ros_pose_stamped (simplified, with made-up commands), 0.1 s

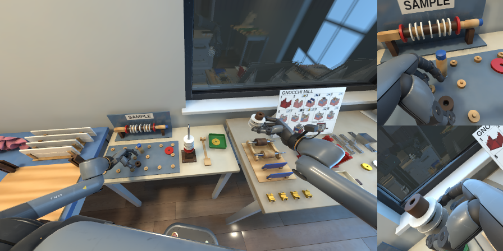R 548 -229 310, 32 89 -34, 92 -38 -13, 32, tips 16 13 123, 26 77 125, 6 45 63, -14 43 56. L 419 367 57, 14 -48 -86, -92 -38 6, 37, tips 17 -10 123, 27 -83 125, 6 -44 75, -13 -40 67. Head 8 47. Camera 129 12 715, 67 10 -73, 15 -99 0
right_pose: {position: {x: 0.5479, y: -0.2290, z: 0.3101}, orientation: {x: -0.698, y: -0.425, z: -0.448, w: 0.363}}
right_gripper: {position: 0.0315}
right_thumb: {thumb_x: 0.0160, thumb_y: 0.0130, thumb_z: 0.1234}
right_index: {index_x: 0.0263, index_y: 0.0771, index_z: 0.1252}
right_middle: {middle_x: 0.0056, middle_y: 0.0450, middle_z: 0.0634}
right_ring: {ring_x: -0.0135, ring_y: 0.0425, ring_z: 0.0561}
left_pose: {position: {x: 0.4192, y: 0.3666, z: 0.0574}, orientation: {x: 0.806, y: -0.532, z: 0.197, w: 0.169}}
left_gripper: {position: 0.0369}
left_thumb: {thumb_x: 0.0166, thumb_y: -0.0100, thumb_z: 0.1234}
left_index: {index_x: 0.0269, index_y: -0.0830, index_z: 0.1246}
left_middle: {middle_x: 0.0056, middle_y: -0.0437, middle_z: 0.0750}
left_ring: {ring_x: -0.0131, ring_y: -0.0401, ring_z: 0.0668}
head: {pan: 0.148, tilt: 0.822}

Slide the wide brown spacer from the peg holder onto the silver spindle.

right_pose: {position: {x: 0.5480, y: -0.2291, z: 0.3102}, orientation: {x: -0.698, y: -0.425, z: -0.448, w: 0.363}}
right_gripper: {position: 0.0170}
right_thumb: {thumb_x: 0.0207, thumb_y: 0.0399, thumb_z: 0.1185}
right_index: {index_x: 0.0243, index_y: 0.0494, index_z: 0.1182}
right_ring: {ring_x: -0.0134, ring_y: 0.0426, ring_z: 0.0561}
left_pose: {position: {x: 0.4186, y: 0.3666, z: 0.0364}, orientation: {x: 0.806, y: -0.531, z: 0.198, w: 0.169}}
left_gripper: {position: 0.0309}
left_thumb: {thumb_x: 0.0165, thumb_y: -0.0137, thumb_z: 0.1233}
left_index: {index_x: 0.0259, index_y: -0.0777, index_z: 0.1246}
left_middle: {middle_x: 0.0056, middle_y: -0.0437, middle_z: 0.0751}
left_ring: {ring_x: -0.0133, ring_y: -0.0408, ring_z: 0.0667}
